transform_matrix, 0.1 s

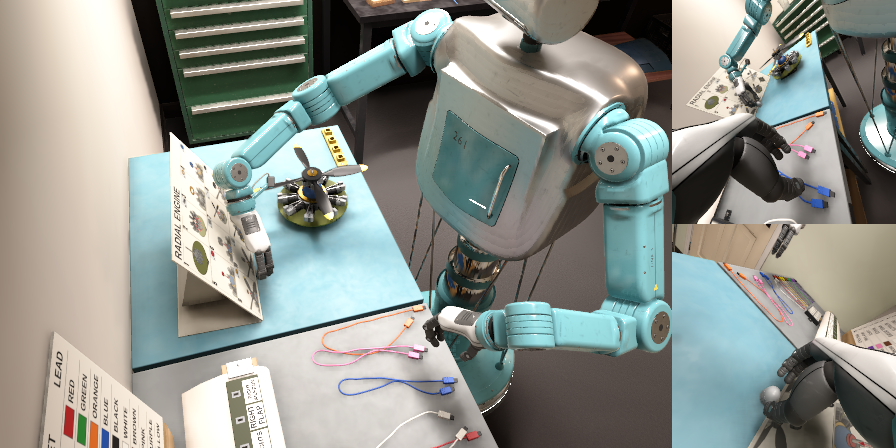R 551 -190 42, 0 3 -100, 20 98 3, 40, tips 15 20 124, 21 75 125, 5 74 125. L 371 240 113, 0 0 -100, -26 97 0, 40, tips 15 -19 124, 21 -74 126, 4 -74 125. Base. Camera 844 520 962, -40 -57 -72, -83 56 2
right matrix: -0.981 0.196 0.003 0.551 0.196 0.980 0.029 -0.190 0.002 0.029 -1.000 0.042; gripper: 0.040; thumb: 0.015 0.020 0.124; index: 0.021 0.075 0.125; middle: 0.005 0.074 0.125
left matrix: -0.966 -0.257 -0.003 0.371 -0.257 0.966 0.002 0.240 0.003 0.002 -1.000 0.113; gripper: 0.040; thumb: 0.015 -0.019 0.124; index: 0.021 -0.074 0.126; middle: 0.004 -0.074 0.125
base: 0.000 0.000 0.000

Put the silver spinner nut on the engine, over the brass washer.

right matrix: -0.981 0.195 0.005 0.552 0.195 0.980 0.028 -0.189 0.001 0.028 -1.000 0.023; thumb: 0.015 0.019 0.124
left thumb: 0.015 -0.019 0.125; middle: 0.004 -0.075 0.125
